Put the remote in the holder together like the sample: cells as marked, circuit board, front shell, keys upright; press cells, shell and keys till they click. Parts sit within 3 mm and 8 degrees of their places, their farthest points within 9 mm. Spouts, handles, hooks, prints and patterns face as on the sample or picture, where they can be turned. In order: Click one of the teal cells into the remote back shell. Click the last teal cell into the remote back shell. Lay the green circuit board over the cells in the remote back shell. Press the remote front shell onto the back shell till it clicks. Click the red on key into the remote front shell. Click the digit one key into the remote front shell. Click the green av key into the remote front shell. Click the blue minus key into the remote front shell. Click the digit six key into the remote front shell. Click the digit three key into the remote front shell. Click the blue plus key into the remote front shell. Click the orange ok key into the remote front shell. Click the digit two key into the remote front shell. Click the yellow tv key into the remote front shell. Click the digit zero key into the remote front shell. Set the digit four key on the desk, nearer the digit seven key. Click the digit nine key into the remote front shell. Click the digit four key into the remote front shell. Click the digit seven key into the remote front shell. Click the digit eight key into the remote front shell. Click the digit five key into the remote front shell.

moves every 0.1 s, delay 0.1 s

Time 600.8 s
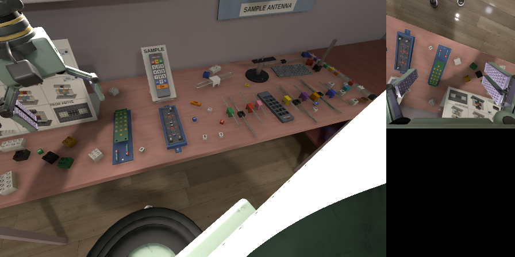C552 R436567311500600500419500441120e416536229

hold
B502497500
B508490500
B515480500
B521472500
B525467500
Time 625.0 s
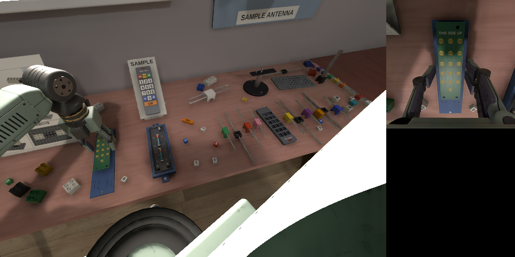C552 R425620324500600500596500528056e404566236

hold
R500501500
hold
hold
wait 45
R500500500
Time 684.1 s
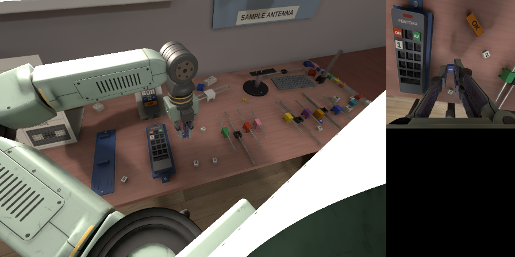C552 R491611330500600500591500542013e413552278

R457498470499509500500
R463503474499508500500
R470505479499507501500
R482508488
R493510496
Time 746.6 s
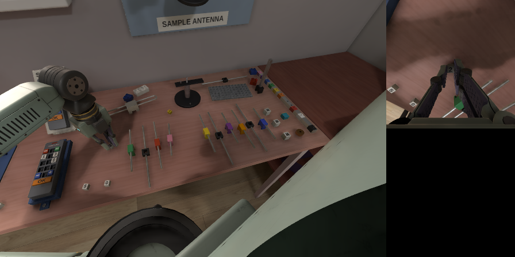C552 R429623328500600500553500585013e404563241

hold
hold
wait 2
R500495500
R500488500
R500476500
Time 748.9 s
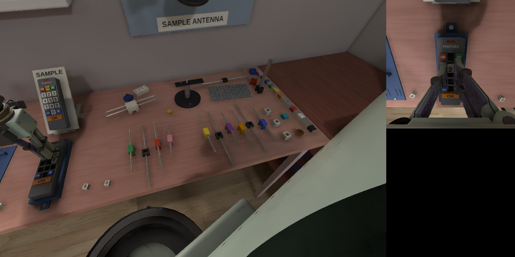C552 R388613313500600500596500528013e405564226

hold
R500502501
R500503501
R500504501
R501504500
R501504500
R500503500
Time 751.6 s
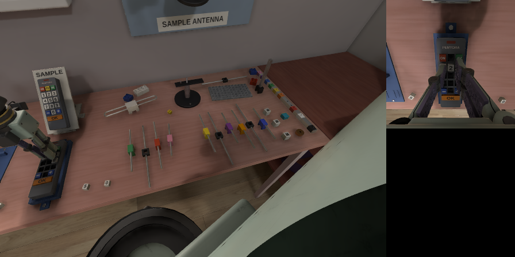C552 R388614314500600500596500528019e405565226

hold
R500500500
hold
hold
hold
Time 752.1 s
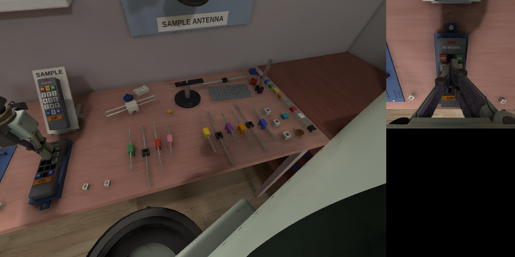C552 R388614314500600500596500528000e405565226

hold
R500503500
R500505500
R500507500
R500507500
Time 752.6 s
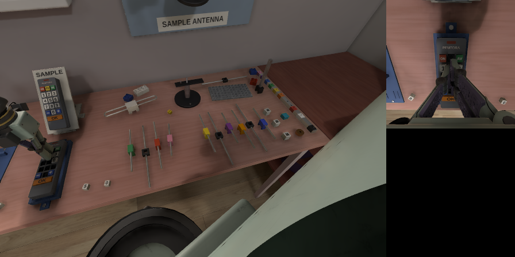C552 R388615314500600500596500528000e405566226

R500508500
R500509500
R500510500
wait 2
R500503500
R500496500
R502490501500501500500
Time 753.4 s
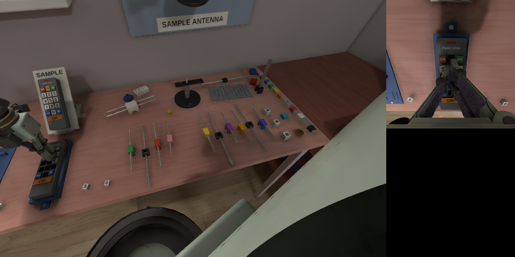C552 R388616314500600500596500528000e405566226

R506486504500505500524
R518490511500514500500
R531496519500524500500
R544499528500534500500
R552500533500540500500
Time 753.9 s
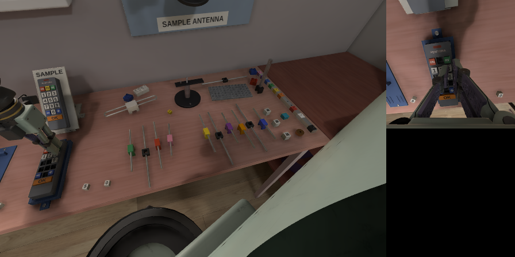C552 R397611320500600500600500503017e404564232

R556500536500543500500
R557500536500544500500
R558500536500545500500
R558500536500545500500
R556500535500543499500
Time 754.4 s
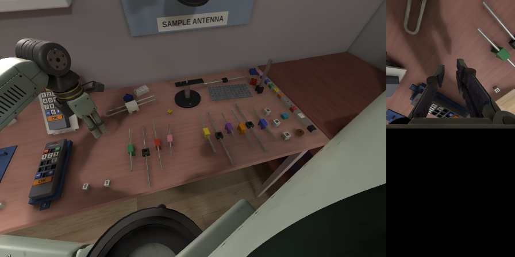C552 R430611340499600500565500424024e404564255

R557500536500544499500e510508555
R556500536500544500500e514507555
R557500536500545500500
R555500535501543499500
R556501535501543499500e527495549
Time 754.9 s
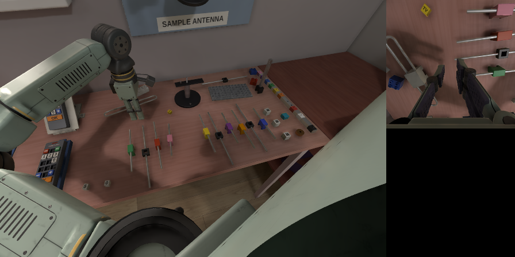C552 R457611358499600499498499400024e413567285

R549502530500538500500e527487540
R539502524500530500500e524491532
R523506515501518499500
R510511508501509499500
R502508502
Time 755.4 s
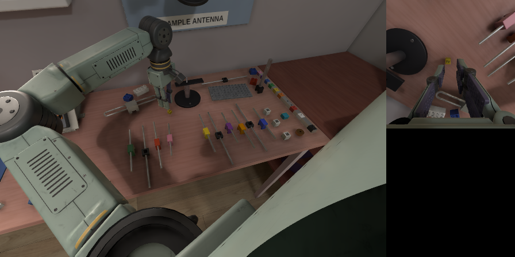C552 R477613370500600499447499415024e423564300

R500503500
hold
hold
hold
R500505500
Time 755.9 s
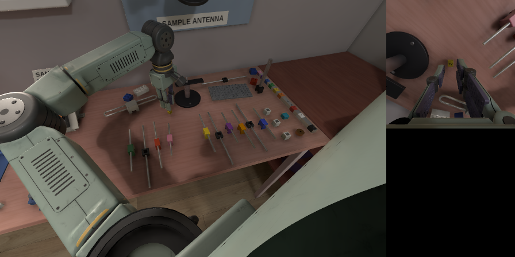C552 R477614371500600500446500416024e422565300

R500510500500501500500
R499515500
R499516500500501500500
R500514500
R500509500
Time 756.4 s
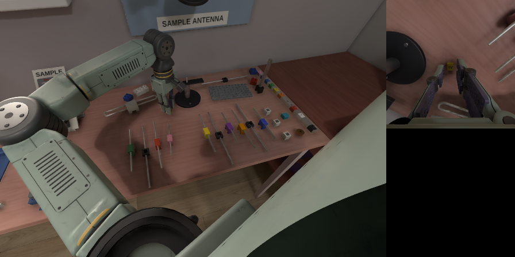C552 R477621370500600500445500416024e422568300

R500504500
hold
hold
R500500500500500500484
hold
hold
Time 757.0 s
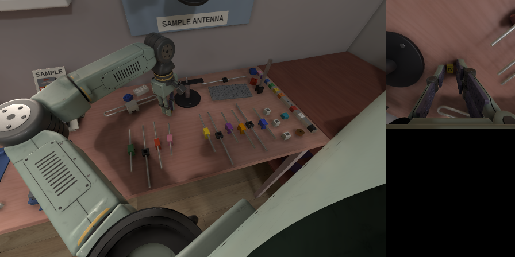C552 R477622370500600500445500416019e422569300

hold
hold
hold
R500500500500500500494
hold
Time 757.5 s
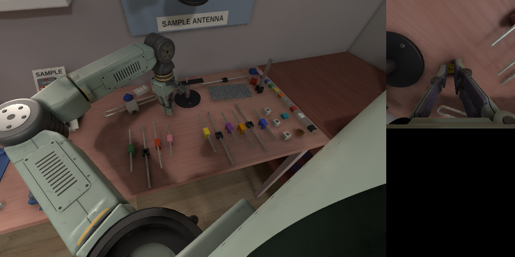C552 R477622370500600500445500416013e422569300

hold
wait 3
R500494500
R500486500
R498473499500499500500
R493466496500495500500
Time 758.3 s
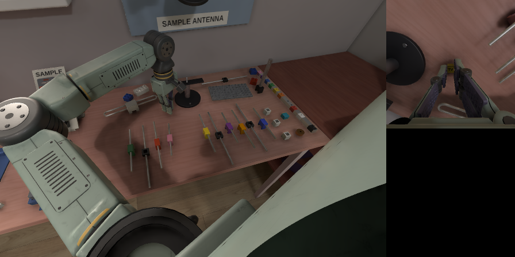C552 R477618370500600500445500416013e422566299

R476473487500481500500
R458487476500467500500
R446496470500460500500
R443499468499457500500
R444500468499457500500
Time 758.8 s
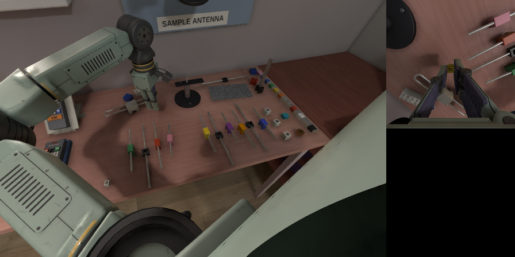C552 R459609360500600501491501400013e412560280

R443501468499456500500
R443500468499456500500
R444500469499457500500
R443500468500456500500
R443500468500456500500
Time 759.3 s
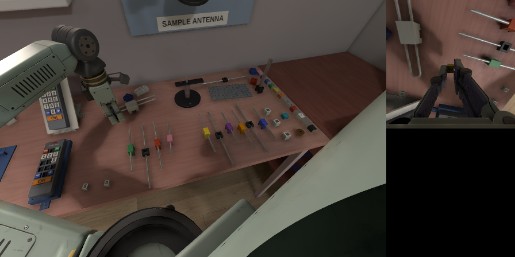C552 R429609343501600500565500424013e405558254

R444500468499457500500
R445500469499457501500
R446500470500458501500
R447500470500459501500
R454501474500465500500
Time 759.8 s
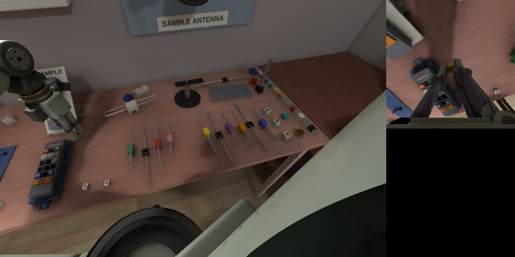C552 R399609326501600500600499494013e406556235

R465503480500473500500
R479507489499484501500
R491510495499493501500
R498508500
R500503500
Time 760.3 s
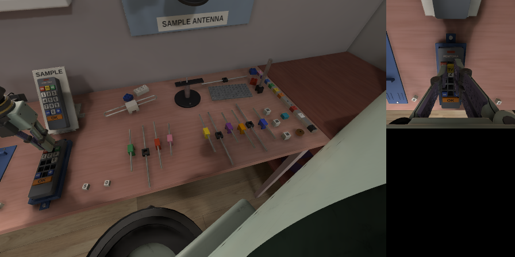C552 R386612319500600500596500528013e407556231

hold
hold
hold
R501502501
R501503501
R501504501
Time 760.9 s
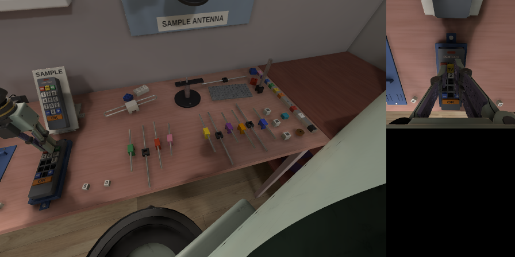C552 R386613319500600500596500528013e406557231

R500504500
R500504500
R500503500
R500502500
hold
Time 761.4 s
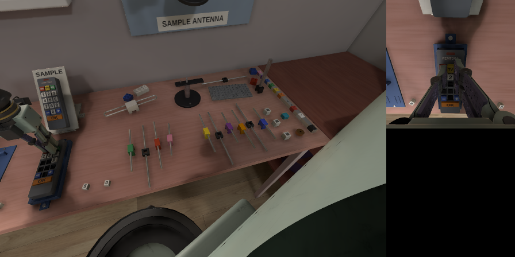C552 R387615319500600500596500528013e406557231

hold
R500500500501500500510
R500500500501500500506
R500500500500500500500
hold
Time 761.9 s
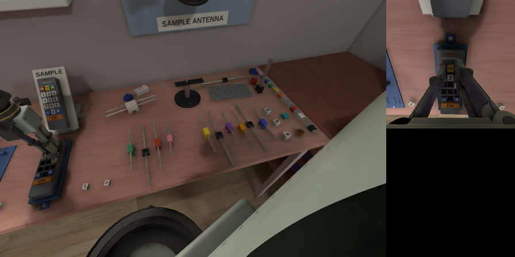C552 R387615319500600501596500528019e406558231

hold
R500498500
R500497500
R500497500
hold
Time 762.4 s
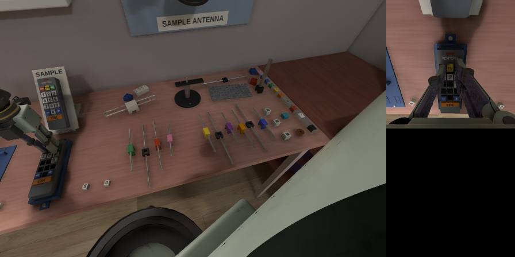C552 R387614319500600500596500528019e406557231

hold
R500500500500500500481
hold
hold
hold
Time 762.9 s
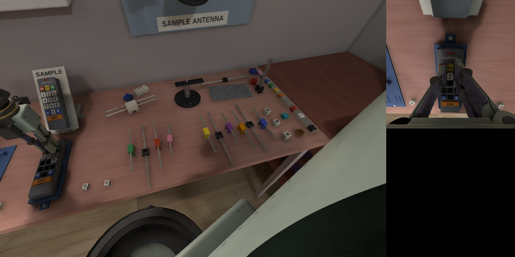C552 R387614319500600500596500528003e406557231

hold
hold
hold
R500502500
R500505500
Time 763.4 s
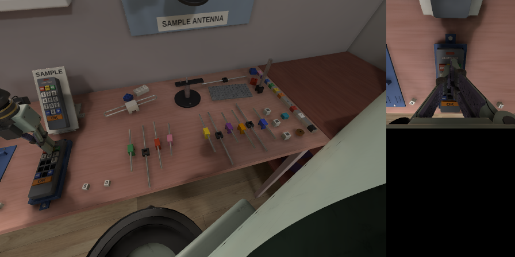C552 R387614319500600500596500528000e406557231

R500507500
R500507500
R500508500
R500510500
hold
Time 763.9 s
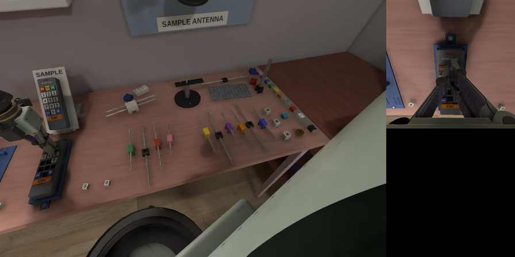C552 R386616319500600501596500528000e406558231

hold
R500503500
R500496500
R501490499500503500500
R504486498500507500524
R511490494500520500500
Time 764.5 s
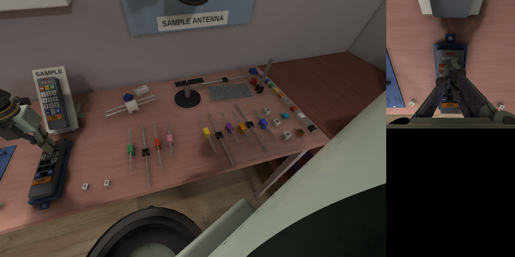C552 R387612319500600500597500524000e407556230

R518495491500534500500
R522499489500543500500
R523499489500545500500
R523500488499545500500
R524500488499545500500e499513489
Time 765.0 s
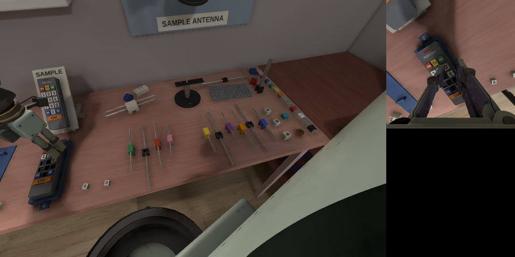C552 R398611313500600500588500452024e407559224

R524500488500545500500
R523501489500545499500
R523501488499546499500
R523500488499546500500e503500490
R524500489500546500500e505493489
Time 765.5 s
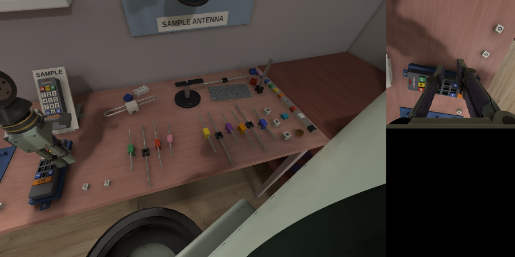C552 R411611307499600500524500403024e408565218

R524500489500546499500e504498490
R523500488500545499500
R523500488499545500500e503500491
R524500489499545500500e503496492
R524500489499546500500e501504494
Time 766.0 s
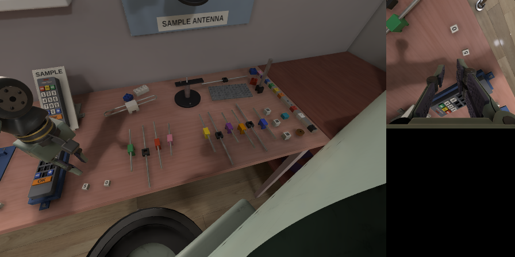C552 R422611301499600500451500413024e410564213

R523500488500545499500e504499491
R523500488500544499500e504498491
R523501488500544500500e502504495
R520504490499540500500
R514508493499528499500
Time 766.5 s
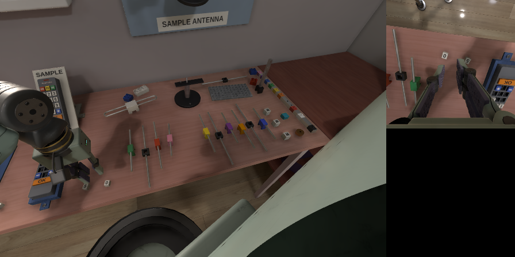C552 R435611295499600500402499482024e410566209

R507510497500513499500
R503508499500504499500
hold
hold
hold
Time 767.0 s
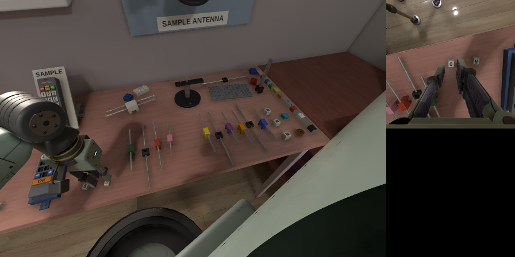C552 R438614294500600500400500495024e410570209

R499505500
R499510500500499500500
R500514500500498500500
R500517501
R500514501
